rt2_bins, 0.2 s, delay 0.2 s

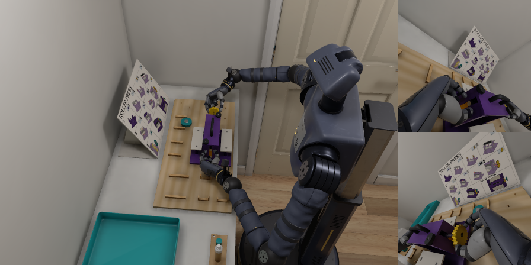R 487 -332 913, -16 93 -33, 98 11 -17, 26, tips 15 18 124, 16 73 126, 7 45 62, -10 43 56, -22 41 51. L 457 -66 913, 8 -98 -17, -98 -11 17, 14, tips 15 -27 125, 15 -67 126, 6 -44 74, -10 -40 66, -21 -39 59. Base. Camera 293 947 2147, 14 -67 -73, -98 -20 0

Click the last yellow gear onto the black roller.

0 127 132 128 128 128 128 225 128 128 128 128 128 128 128 128 128 128 128 128 128 128 128 128 128 128 128 128 128 218 128 128 128 128 128 128 128 128 128 128 128 128 128 128 128 128 128 128
